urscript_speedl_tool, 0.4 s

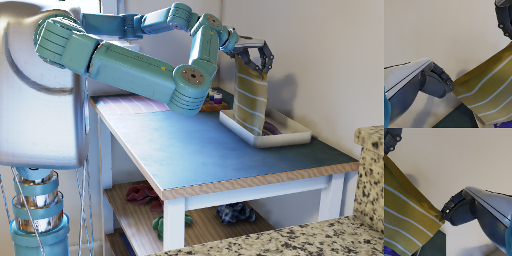R 213 277 1428, 44 88 15, 84 -47 28, 0, tips 16 44 122, 23 54 125, 4 53 123. L 143 261 1615, 44 88 15, -84 47 -28, 0, tips 16 -45 121, 20 -58 125, 4 -56 123. Base. Camera 508, 1 31 95, 100 -2 0

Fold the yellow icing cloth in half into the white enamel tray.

speedl(in_tool([0.000, 0.022, 0.046, -0.02, 0.00, 0.00]), a=5) # right
rq_move(255) # right
set_thumb([0.000, 0.000, 0.000]) # right
set_index([0.000, 0.000, 0.000]) # right
set_middle([0.000, 0.000, 0.000]) # right
speedl(in_tool([0.001, -0.024, 0.047, 0.02, 0.00, 0.00]), a=5) # left
rq_move(255) # left
set_thumb([0.000, 0.000, 0.000]) # left
set_index([0.000, 0.000, 0.000]) # left
set_middle([0.000, 0.000, 0.000]) # left
set_base([0.000, 0.000, 0.000])
